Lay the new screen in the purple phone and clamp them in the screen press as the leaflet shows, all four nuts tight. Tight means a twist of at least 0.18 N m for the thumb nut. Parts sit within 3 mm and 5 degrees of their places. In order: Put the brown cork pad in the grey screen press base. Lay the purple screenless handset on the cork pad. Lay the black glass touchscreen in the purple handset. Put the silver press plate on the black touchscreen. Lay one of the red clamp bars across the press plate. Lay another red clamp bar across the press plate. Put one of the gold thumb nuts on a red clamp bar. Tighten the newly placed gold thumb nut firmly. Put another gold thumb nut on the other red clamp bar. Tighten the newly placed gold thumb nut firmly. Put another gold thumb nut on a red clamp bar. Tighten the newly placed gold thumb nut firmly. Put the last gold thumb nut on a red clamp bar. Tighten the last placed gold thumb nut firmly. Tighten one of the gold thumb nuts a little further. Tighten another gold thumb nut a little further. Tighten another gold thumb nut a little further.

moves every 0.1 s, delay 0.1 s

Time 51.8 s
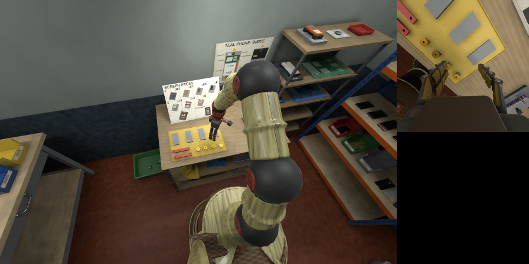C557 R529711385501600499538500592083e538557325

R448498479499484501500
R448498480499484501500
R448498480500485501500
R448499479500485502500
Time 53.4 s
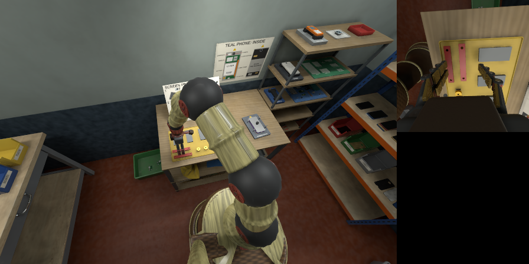C557 R473720363500600499478501598083e506563317

R501500500500500500460
R502501500500500500460
R502502499500500500460
R502502499
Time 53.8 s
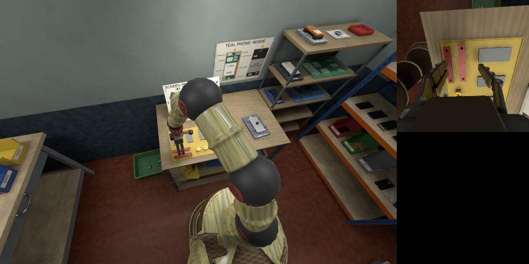C557 R473720363500600499478501598083e506563317

R501502499500500501460
R501502499500500501460
R502502499500500500465
R502503499
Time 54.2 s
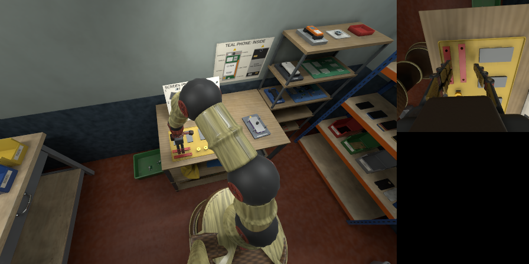C557 R473722363500600499478501598055e506564318

R501503500
R501502499
R501502499
R502502499
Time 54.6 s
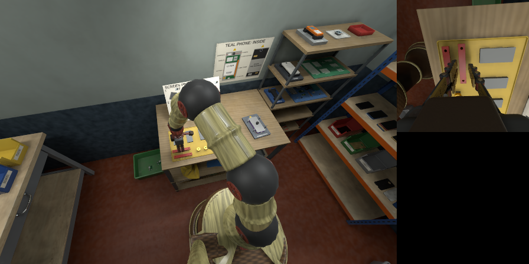C557 R473724363500600499478501598029e505565319

R502503499
R501504499
R501506498
R501507499
